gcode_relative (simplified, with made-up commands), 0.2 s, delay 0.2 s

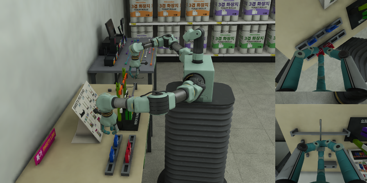R 489 -420 202, 1 -1 -100, 44 90 0, 6, tips 0 -6 145, 5 3 145, -19 11 146. L 489 391 212, 2 -31 -95, 6 -95 31, 16, tips 0 16 147, 14 -8 147, -14 -8 147. Base. Camera 118 1583 1052, 16 -89 -44, -99 -16 -3

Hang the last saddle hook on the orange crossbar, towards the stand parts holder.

T1 G91 G1 X-7.7 Y37.2 Z26.9 A0.0 B0.0 C0.0 S24.9
T1 M100 (thumb) 0.0 -2.5 2.6
T1 M100 (index) 2.8 1.0 3.8
T1 M100 (middle) -2.9 0.9 2.8
T2 G91 G1 X0.0 Y0.0 Z0.0 A0.0 B0.0 C0.0 S15.3
